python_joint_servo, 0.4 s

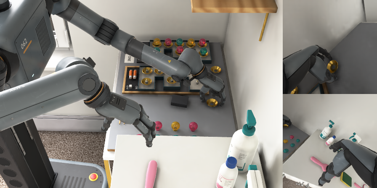R joints 72 111 -58 131 -92 61 -135, 449 -241 1163, -1 -1 -100, 100 1 -1, 96, tips 17 -13 122, 29 106 123, 6 107 125, -18 107 121. L joints 31 25 -32 66 20 -45 28, 700 223 813, 4 0 -100, -100 7 -4, 35, tips 16 -11 124, 27 -81 125, 6 -44 75, -13 -40 66. Torso joints 727. Camera 586 -766 1850, -13 68 -72, 99 15 -3
right.servo_j([1.248, 1.936, -1.018, 2.281, -1.610, 1.071, -2.349])
right.gripper.move(0.096)
right.move_thumb(0.017, -0.013, 0.122)
right.move_index(0.029, 0.106, 0.123)
right.move_middle(0.006, 0.107, 0.125)
right.move_ring(-0.018, 0.107, 0.121)
left.servo_j([0.537, 0.439, -0.567, 1.143, 0.353, -0.792, 0.492])
left.gripper.move(0.035)
left.move_thumb(0.016, -0.011, 0.124)
left.move_index(0.027, -0.081, 0.125)
left.move_middle(0.006, -0.044, 0.075)
left.move_ring(-0.013, -0.040, 0.066)
torso.move(0.727)

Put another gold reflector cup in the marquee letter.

right.move_index(0.029, 0.106, 0.124)
left.servo_j([0.535, 0.441, -0.565, 1.150, 0.351, -0.794, 0.494])
left.gripper.move(0.025)
left.move_thumb(0.017, -0.018, 0.124)
left.move_index(0.026, -0.073, 0.125)
